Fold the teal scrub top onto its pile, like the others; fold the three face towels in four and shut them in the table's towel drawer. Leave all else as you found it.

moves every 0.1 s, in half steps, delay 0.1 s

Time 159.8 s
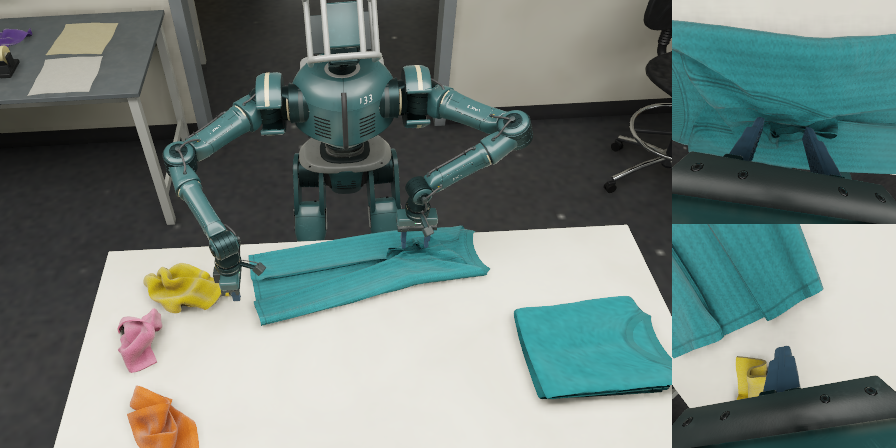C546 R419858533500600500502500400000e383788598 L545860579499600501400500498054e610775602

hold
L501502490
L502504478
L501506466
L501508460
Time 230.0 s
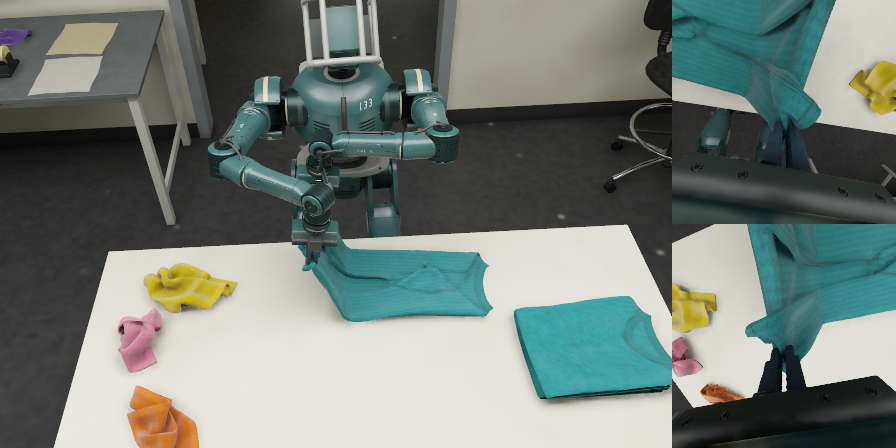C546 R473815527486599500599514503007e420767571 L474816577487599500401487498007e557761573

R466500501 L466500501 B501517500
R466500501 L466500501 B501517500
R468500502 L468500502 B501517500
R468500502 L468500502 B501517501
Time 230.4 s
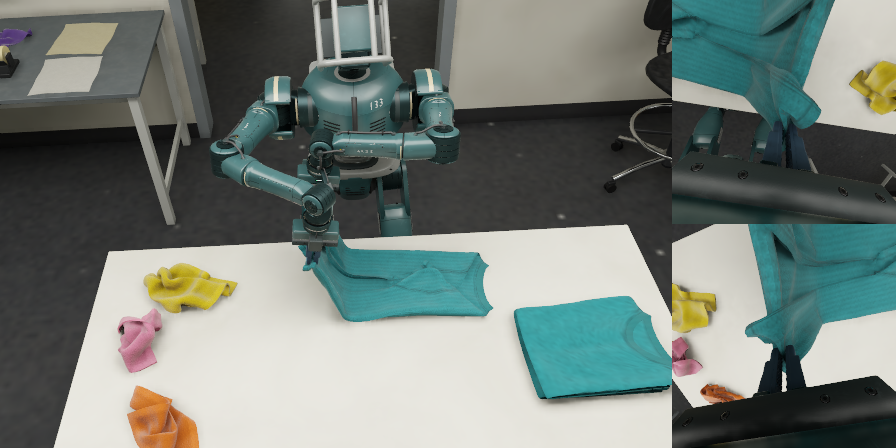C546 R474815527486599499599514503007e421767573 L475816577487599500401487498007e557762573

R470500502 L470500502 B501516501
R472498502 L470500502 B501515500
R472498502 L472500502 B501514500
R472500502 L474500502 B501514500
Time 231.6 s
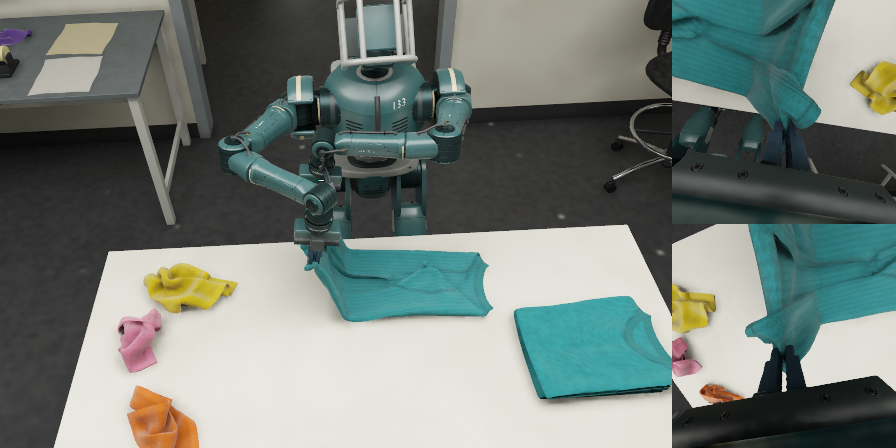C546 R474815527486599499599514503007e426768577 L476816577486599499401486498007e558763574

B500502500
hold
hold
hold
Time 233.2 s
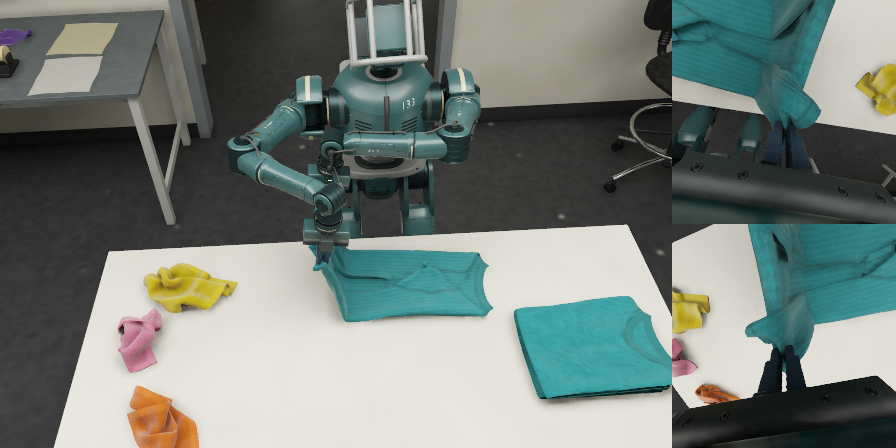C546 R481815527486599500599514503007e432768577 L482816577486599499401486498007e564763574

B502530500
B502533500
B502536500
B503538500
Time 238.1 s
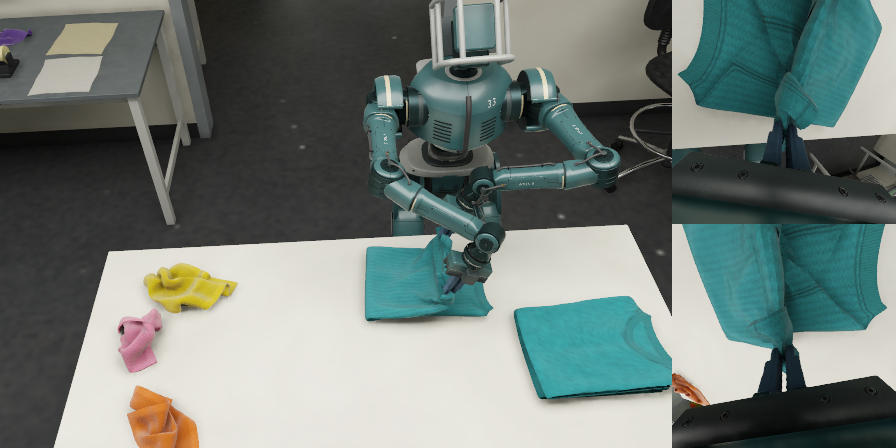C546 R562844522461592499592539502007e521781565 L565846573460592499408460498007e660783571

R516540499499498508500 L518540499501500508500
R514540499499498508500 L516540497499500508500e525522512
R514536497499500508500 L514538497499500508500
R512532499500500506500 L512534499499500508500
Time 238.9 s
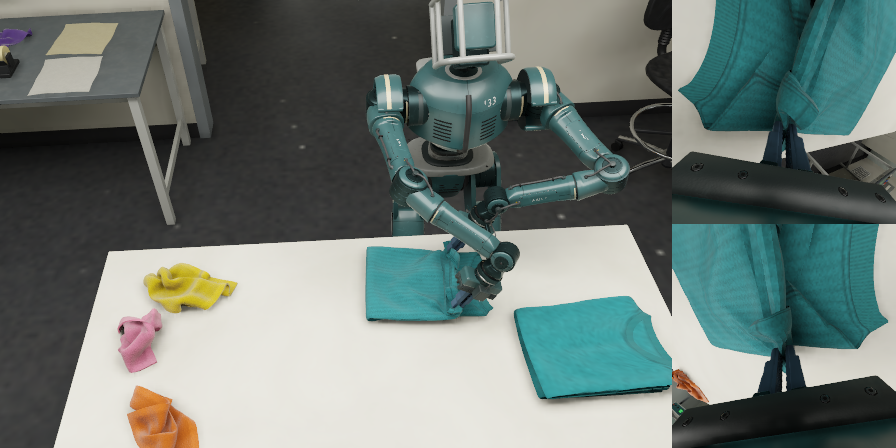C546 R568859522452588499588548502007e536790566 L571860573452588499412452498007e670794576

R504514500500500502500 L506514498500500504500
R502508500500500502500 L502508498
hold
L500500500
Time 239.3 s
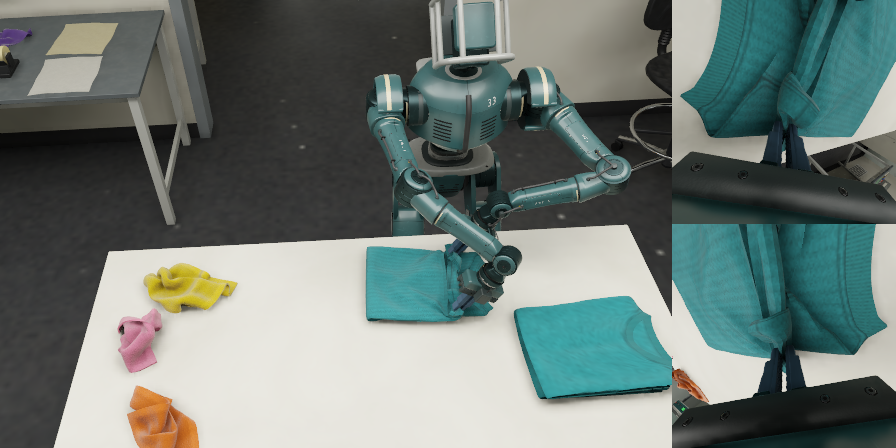C546 R569861522450587499587550502007e540792567 L572863572450587499413450498007e672796577

hold
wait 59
R502502502 L502502502
R506504504 L504504504500498500500
R507506509 L506504506
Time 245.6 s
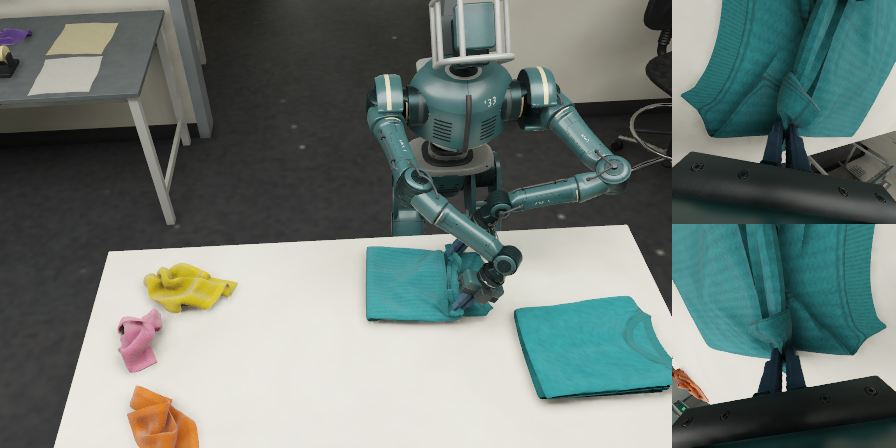C546 R569862522450587499587550502007e540792567 L572863573450587499413450498007e672796577

R505504508502500500500 L506504506
R504502504 L504504504
hold
R500500500
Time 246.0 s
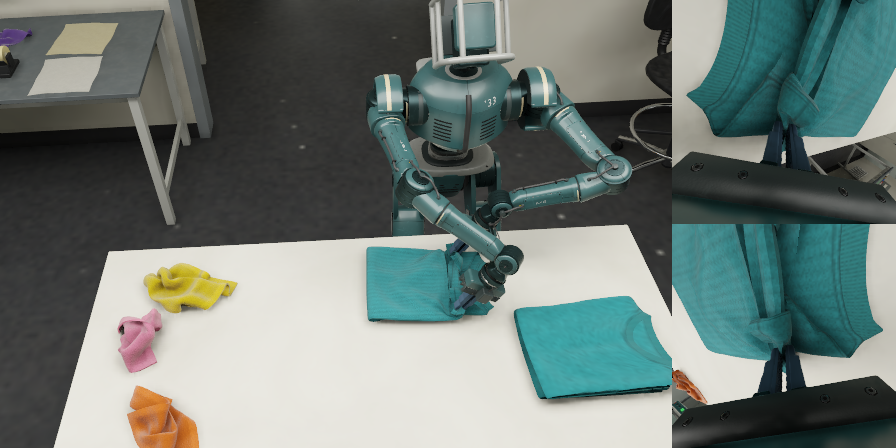C546 R570862523450587499587550502007e541793568 L573864574450587499413450497007e673797578

hold
hold
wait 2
R500500500500500500523 L500500500500500500523
hold
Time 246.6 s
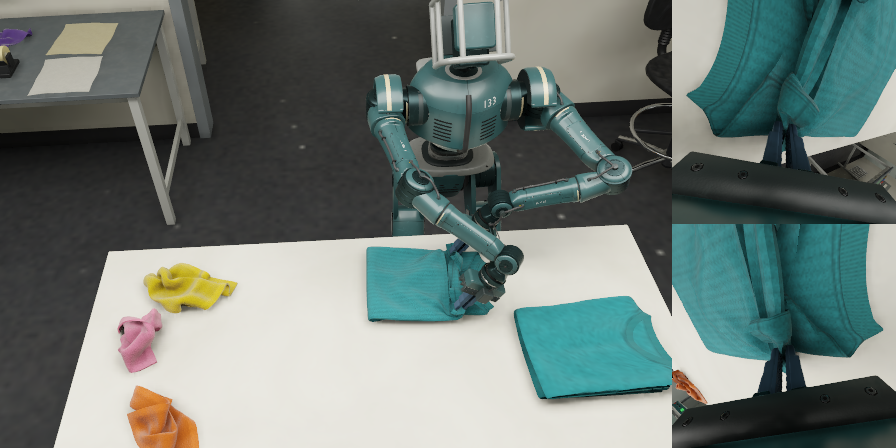C546 R570862523450587499587550502007e541793568 L573864574450587499413450497007e673797578

hold
hold
hold
hold
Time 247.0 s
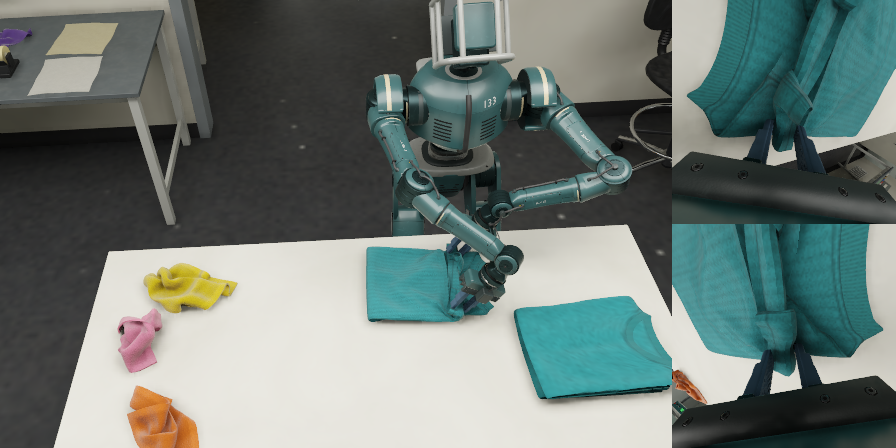C546 R570862523450587499587550502030e541793568 L573864574450587499413450497030e673797578

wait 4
R506490500498500494500 L506490500500500494500
R512480501499500486500 L512478499501500486500
R518466503500500478500 L516464497500502478500
R518460503500500472497 L518458497500502472497
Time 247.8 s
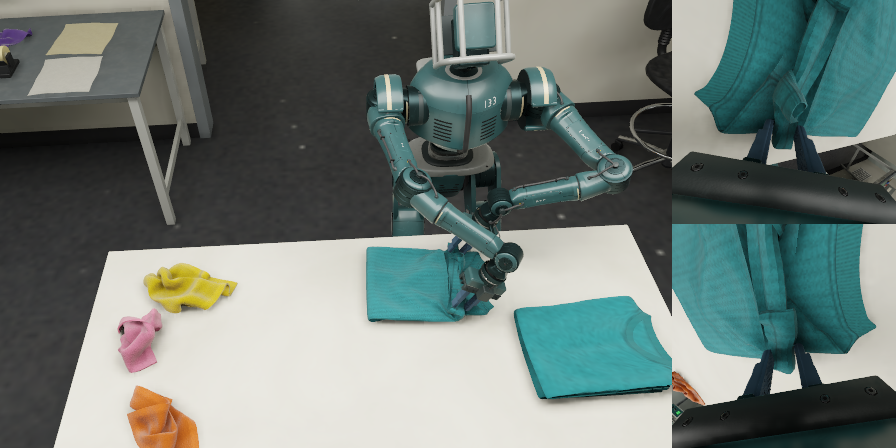C546 R571860523454589499589546502030e538791567 L574862574454589499411454497030e672794577

R496468502500500470500 L496468498502500470500e444452472
R468482501500500472495 L468482496502500470500e414462465
R452490502502500472500 L450490494500500472500e398474468
R452490502502500472500 L448490494500500472496e398480476
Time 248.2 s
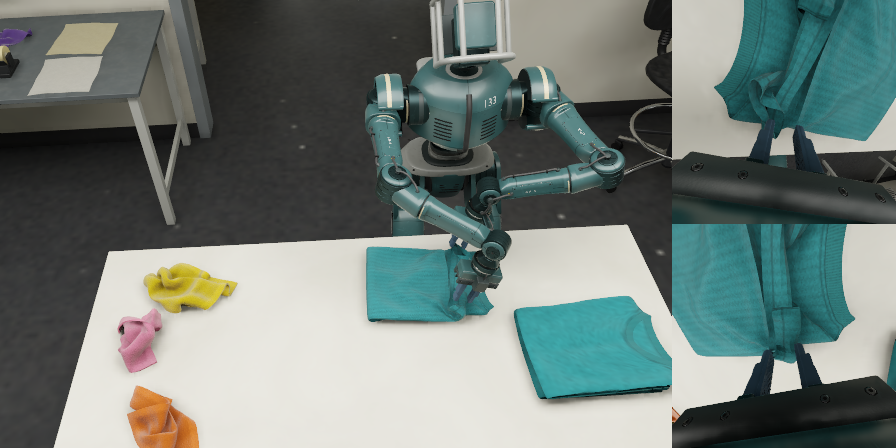C546 R571854524473596499596527502030e523786565 L574855573473596500404473498027e661785572

R454488502502502474500 L450488494500500474500e399478482
R454492502500502476497 L454490494502500474500
R462494503500500478500 L462492495502500478500
R472494502501500484500 L472492496499500486500
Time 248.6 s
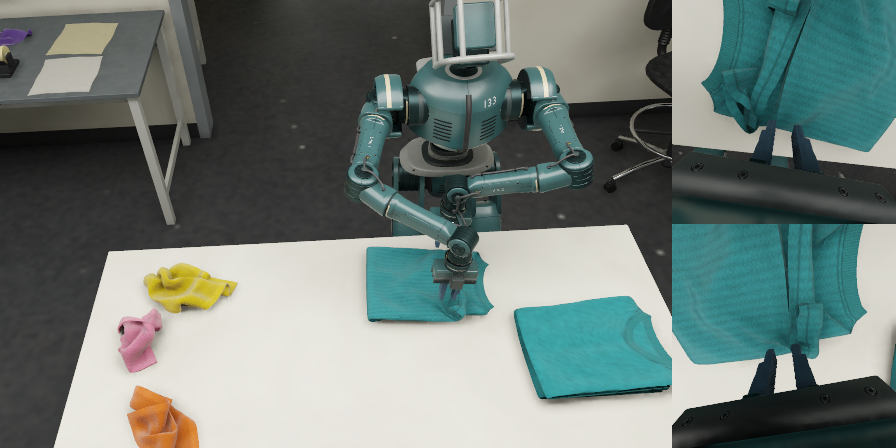C546 R561852524492600499600508502022e504786567 L563853571493600500400493498023e640781568

R486496501501500492500 L486496497499500492500
hold
hold
hold
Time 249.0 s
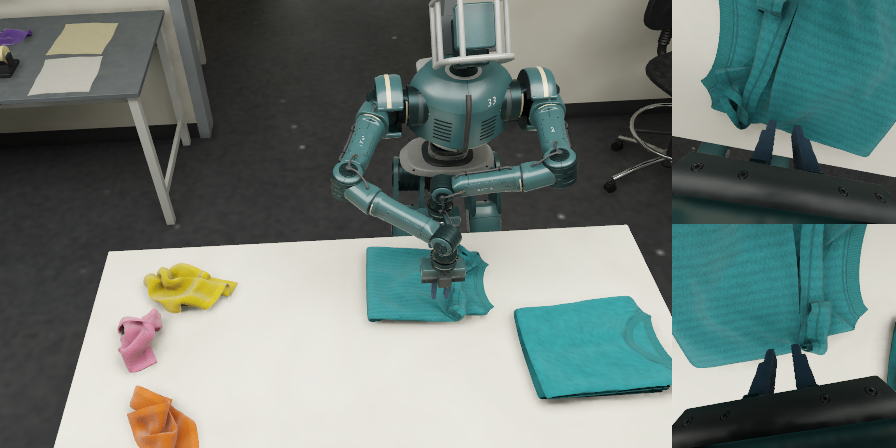C546 R557851524500600499600500502022e497787570 L560852571501600500400501497023e632780568

hold
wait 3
R502508504500500498500 L506508500500500498497
R503516508500500494496 L510516499500500496495
R505524512501500492500 L514526497501500492500
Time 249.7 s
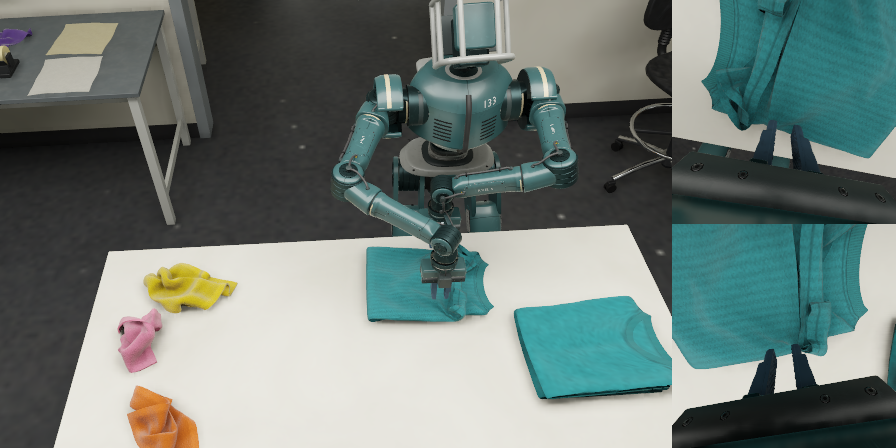C546 R557852525501600500600499502022e497787570 L560853571501600500400501497018e632780568

R507528515501500490493 L516530495501502490497
R507534517501500488500 L518532495501502490500
R505534514501500488500 L518532497501500492500
R503534510 L512534499500500494500
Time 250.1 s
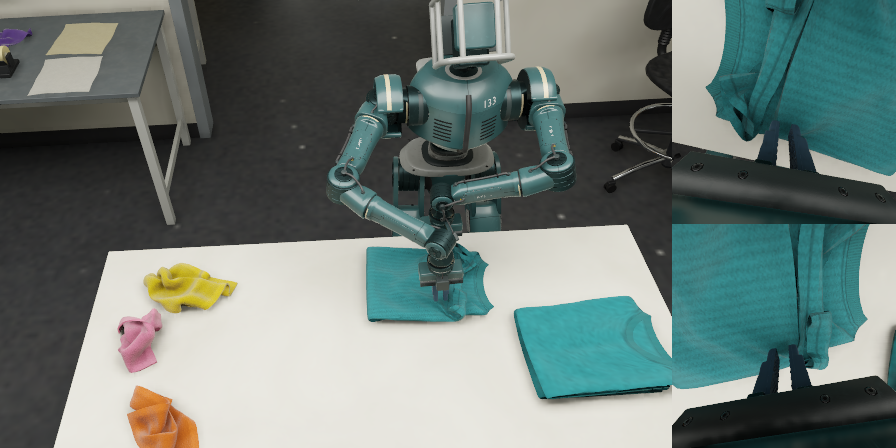C546 R558858528508600500600492502015e494791571 L564859570508600501400508498015e631783568

R502532504 L506536498
R502530502 L500530498
R500524500 L500522500
L500512500
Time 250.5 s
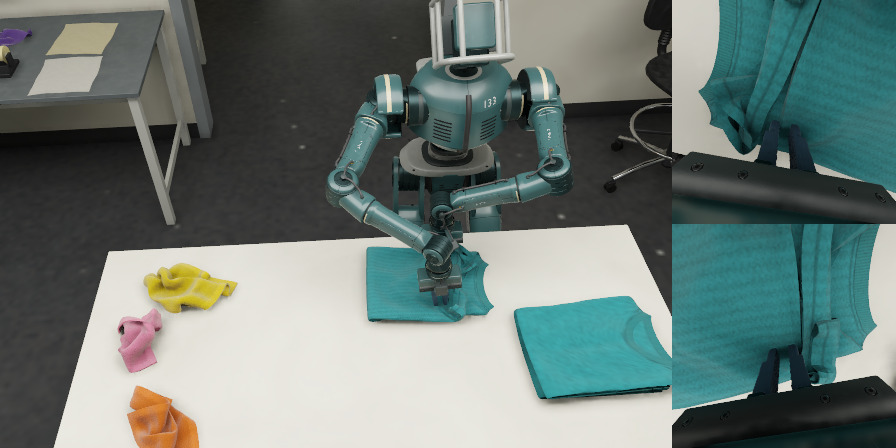C546 R559864529510599500599490502015e493794572 L565866570510600501401510498015e631787568

R500504500
hold
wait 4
R500502500 L500502500
hold
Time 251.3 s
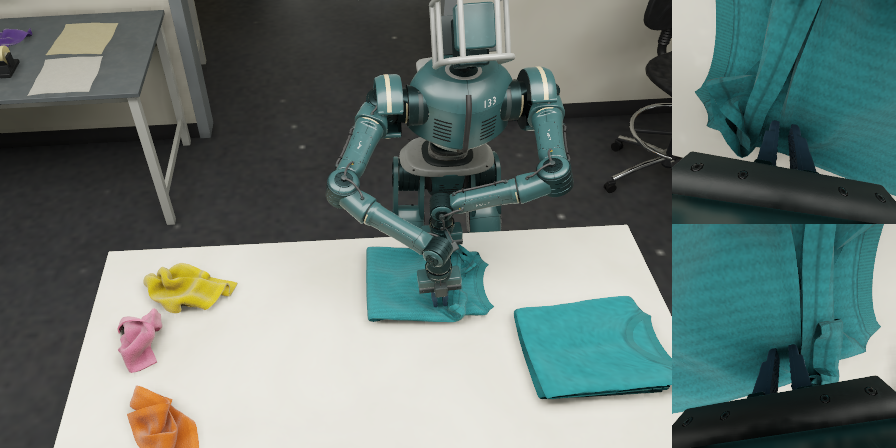C546 R559865529510599500599490502015e493795572 L565867570510600501400510498015e630788568

R500504500 L500504500
L500504500
L500504500
L500504500
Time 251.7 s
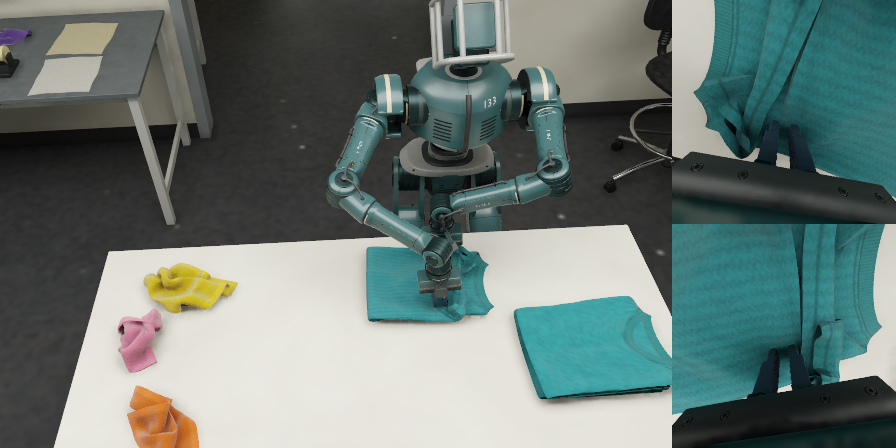C546 R559866529510599500599490502015e493795572 L565868570510600501400510498015e630788568

R500502500 L500504500
L500504500
R500504500
hold
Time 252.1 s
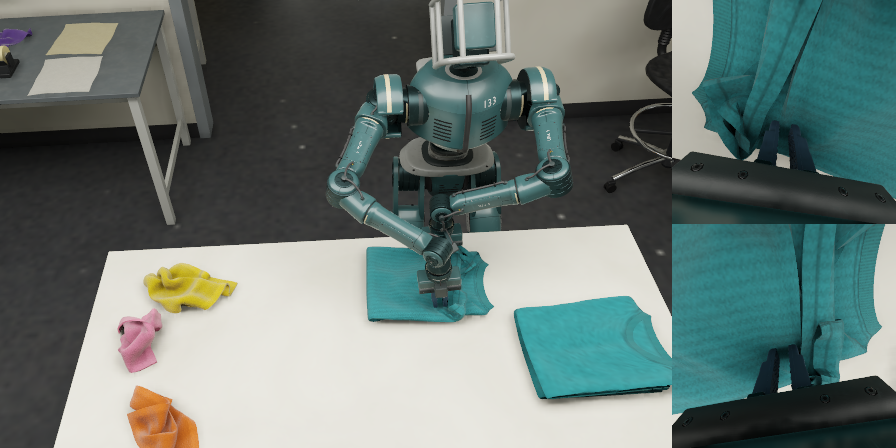C546 R559866529510599500599490502015e493795572 L565868570510600501400510498015e630788568

L500502500
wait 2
L500502500
hold
R500502500500500498509 L500502500500500500508
R504502498 L504502500
R508500499500500500516 L508502501500500500517
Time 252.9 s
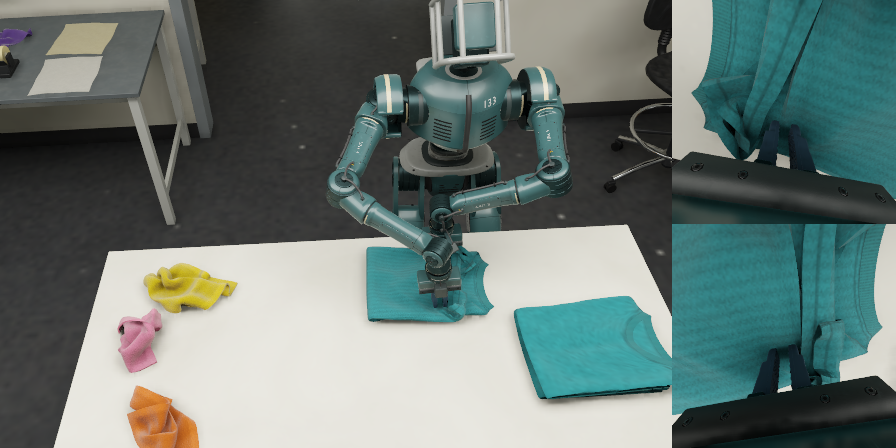C546 R559866529510599500599490502017e493796572 L565868570510600501400510498015e630788569

R510500499 L510500499
R510500501500500500511 L510500499500500500509
R512502501 L510502499
R512502499500500500511 L510502499500500500509
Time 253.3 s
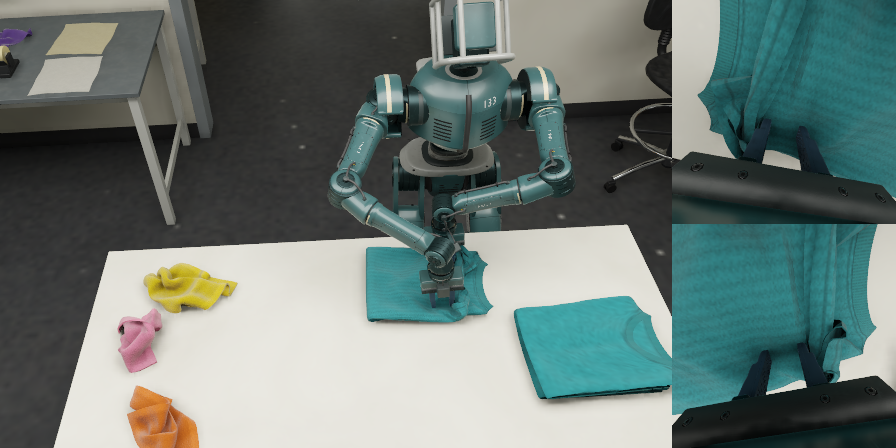C546 R561866529510599500599490502042e495796572 L567868570510600501400510498040e632788568

R512502499 L512502499
R510502501500500500511 L512502499500500498509
R512502501 L512502499
R512502499500500500511 L510502499500500500509
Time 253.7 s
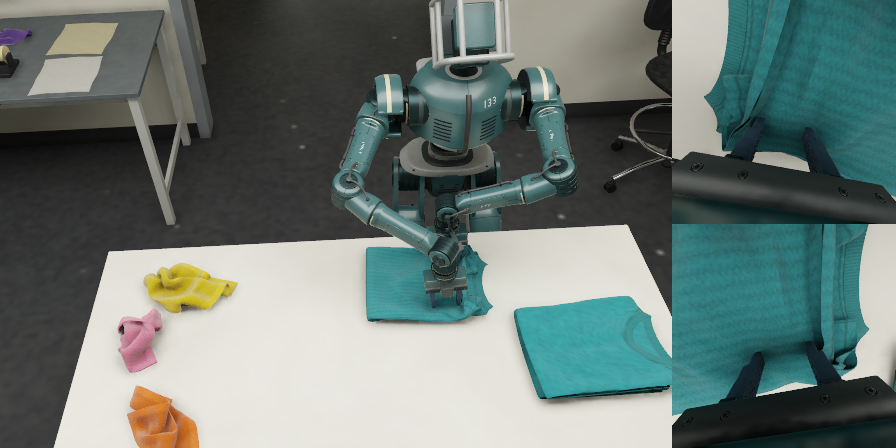C546 R563866529510599500599490502062e497796571 L569868570510600501400510498057e634788568

R512502499 L512504499
R510502499500500498511 L512502499500500500509
R510502501 L512502499
R510504501502500500511 L512504499500500498509
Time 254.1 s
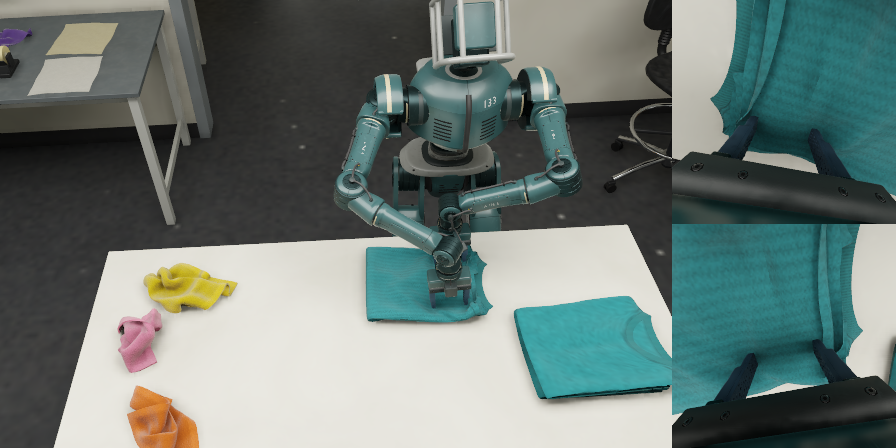C546 R566865529510599500599490502081e499796570 L571868570509600501400509498074e636788568

R512504501 L512504499
R512502499500500500510 L512502501500500498509
R512502499 L512502499
R510504501 L512504499
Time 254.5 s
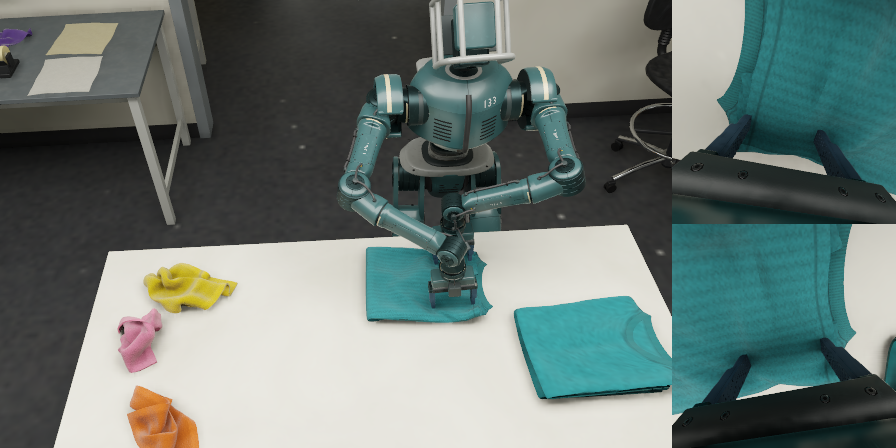C546 R568865529510600500599490502101e501796569 L573868570509600500400509498091e638787568

R508504501 L510504501
R506502500
hold
hold
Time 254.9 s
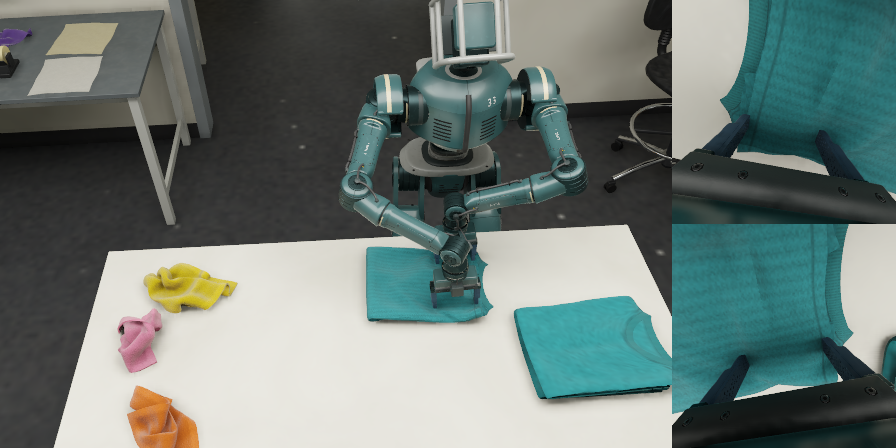C546 R569865529509600500600491502102e502796569 L574868570509600500400509498092e640787568

R502498500 L504498498500500500500
R502492500500498500500 L504490498
R504484500500498502500 L504482498500498502500
R506480498500500504489 L504476500500498504490
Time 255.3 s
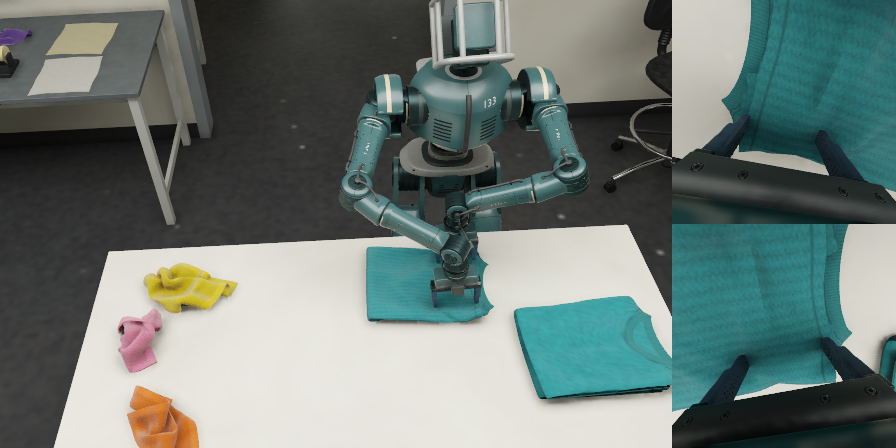C546 R570864529509600500600491503101e502795569 L575866570509600500400509498092e640787568

R508480497500500506500 L508478501500500506490
R513486493500500506471 L510484503500500506479
R519492491502500506500 L512492505500500506500
R521498490502500506479 L514496505500500506489
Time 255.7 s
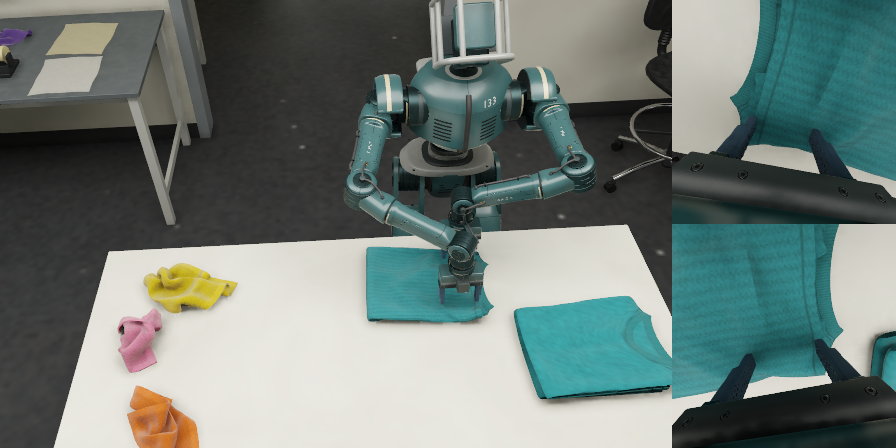C546 R572861528505600500600495503078e505793568 L577862570504600500400504498069e645784568

R519500491500500506500 L514498503500500506500
R513500493 L510498503
R506498494
hold
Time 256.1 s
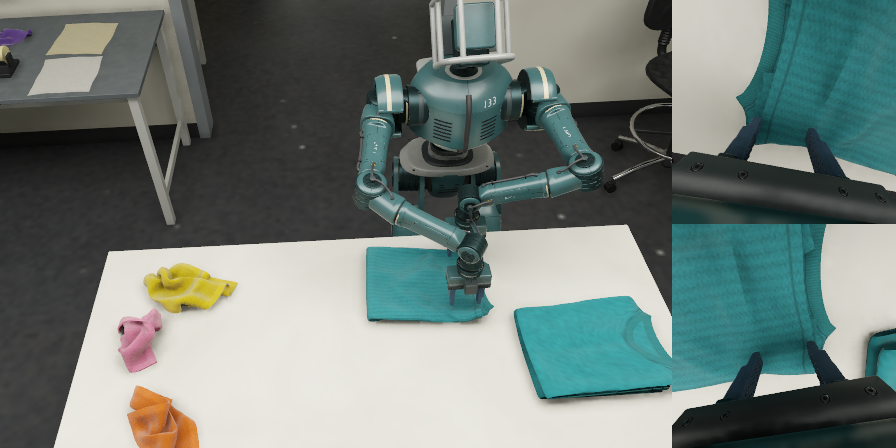C546 R575860526501600500600498503062e511793567 L579862571501600500400501498062e650784569

R500500500
hold
R500504500 L500502500
R500512500500500502500 L498512502
R500524498 L498524502500500502500
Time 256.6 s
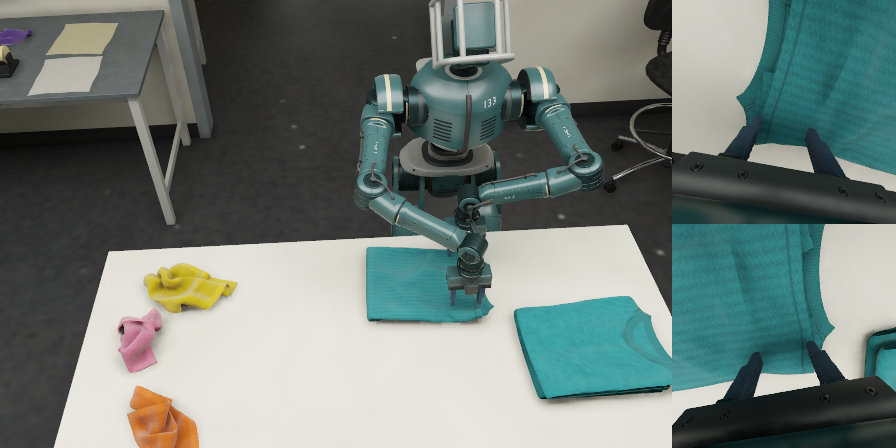C546 R575861526502600500600498503062e512793566 L579862571501600500400501498062e650784569

R500530498500500502500 L496530504
R500528498500500502500 L496528502
R502516500 L496516502
hold
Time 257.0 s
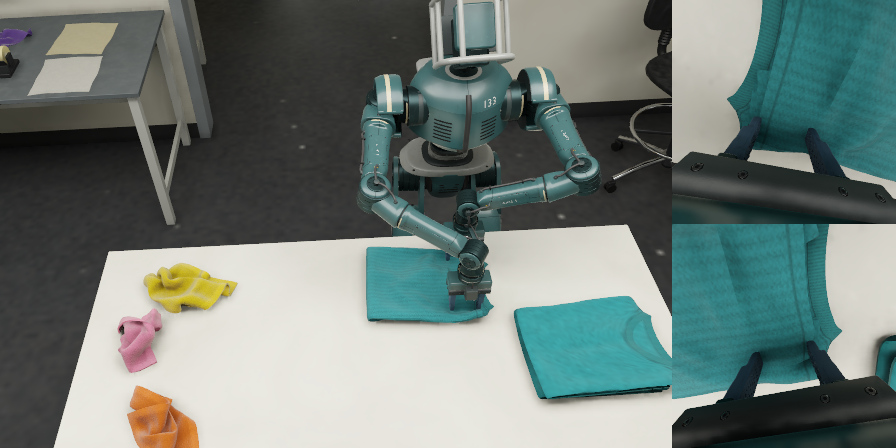C546 R575866526500600500600500502062e514795567 L578868572500600500400500498062e649788569

R500502500
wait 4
L500502500
R500504500 L500504500
R500506500 L500506500
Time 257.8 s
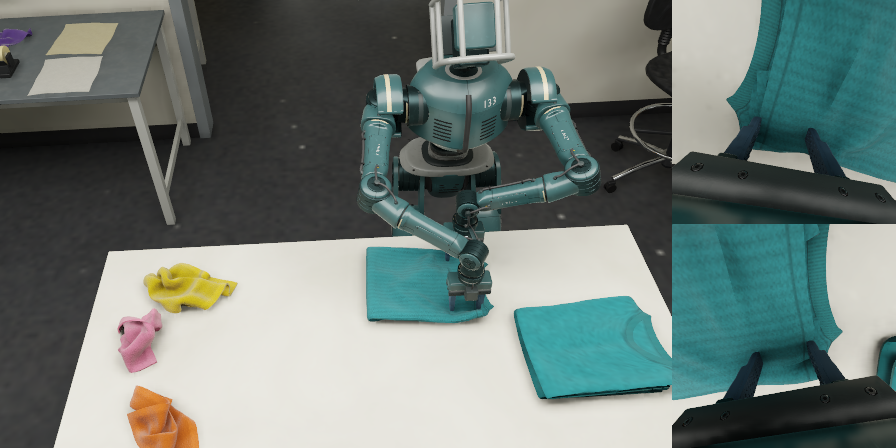C546 R575866526500600500600500503062e514796567 L578868572500600500400500498062e648788569

R500506500 L500506500
R500506500 L500506500
R500508500 L500506500
L500506500
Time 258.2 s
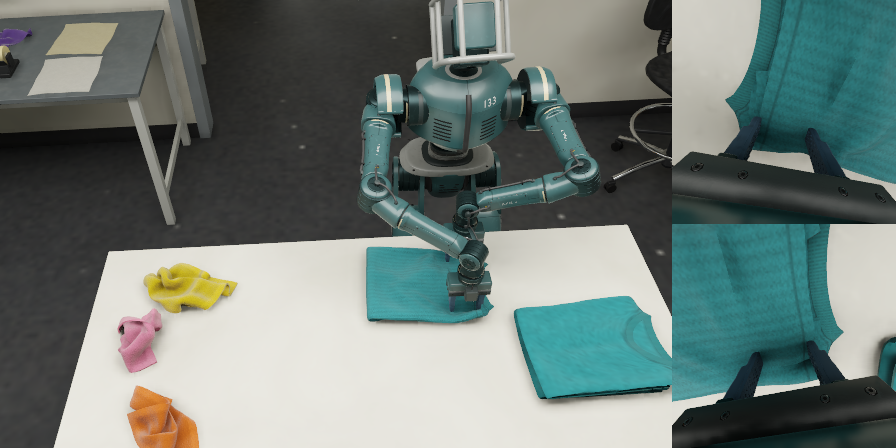C546 R575867526500600500600500502062e514796567 L578869572500600500400500498062e648789569

L500506500
R500508500500500500491 L500508500502500500491
R498508500 L498508500
R496508500500500500490 L494506500500500502490
R494508500500500500497 L494506500
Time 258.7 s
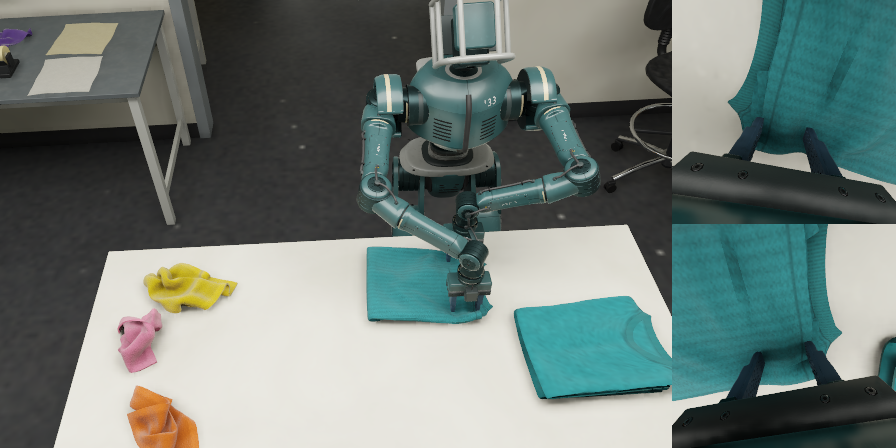C546 R575867526500600500600500502053e514796567 L578869572500600500400500498053e648789569

R494508502500500500490 L494508500500500500492
R492508501 L494508500
R492508499502500500497 L494508502502500500496
R492510499 L494508502
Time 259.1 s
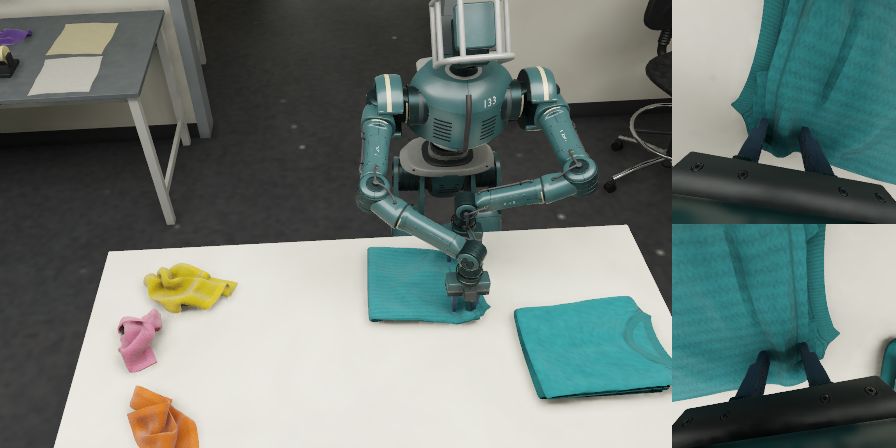C546 R574867526500600499600500502042e513796567 L577869572500600500400500498043e647789569

R492510499502500500493 L494508500500500500492
R490508499 L492508499
R492508499500500500494 L494508502502500500495
R490510499 L494508502
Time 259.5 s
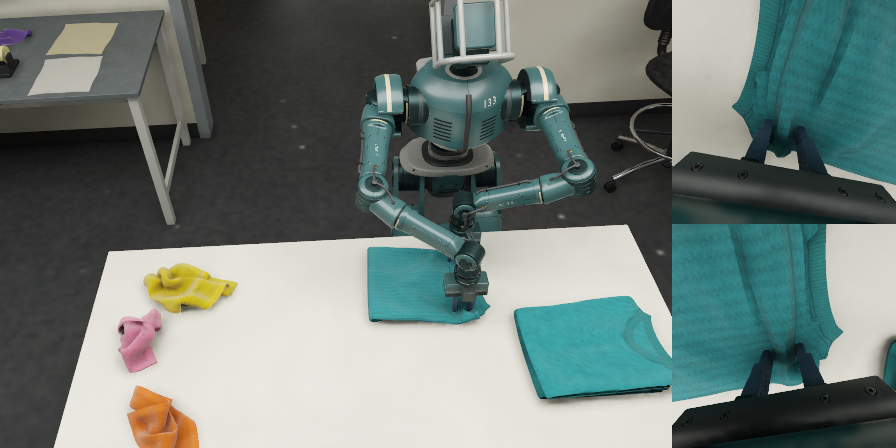C546 R573867526500600500600500503033e512796567 L575869571500600500400500498033e646789569

R490510501500500502494 L494508502500500500493
R490510501 L492508501
R490510499502500500490 L492508501500500500490
R484510499502500500490 L488508501502500500490
